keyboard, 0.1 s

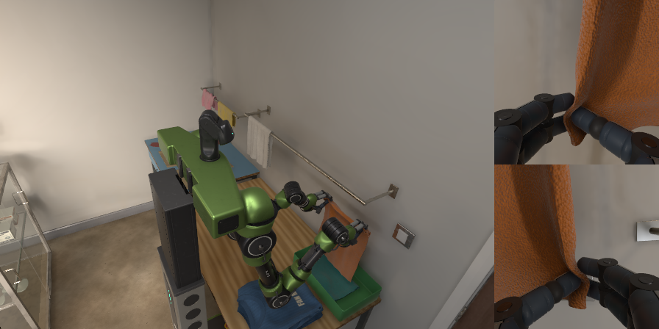R 516 894 910, 80 17 57, 15 -98 9, 0, tips 0 -5 140, 12 9 145, -12 9 145. L 414 895 1095, 91 17 39, -15 99 -8, 0, tips 0 4 139, 12 -10 144, -12 -9 144. Base. Camera 1349, 1 54 84, 100 -3 0

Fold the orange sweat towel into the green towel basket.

R> d8 f4 w5 j1 L> d8 f4 w5 j1
